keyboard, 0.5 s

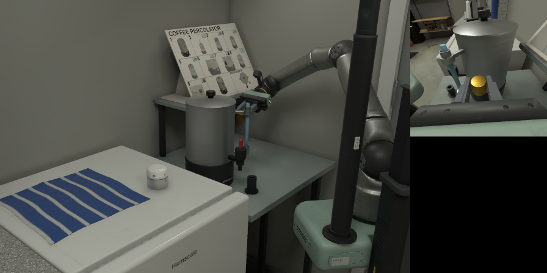R 136 466 1542, -61 36 -70, -75 0 66, 31. Base. Camera 686, 0 34 94, 100 -1 0

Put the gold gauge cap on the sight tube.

> d11 r98 s55 q4 x31
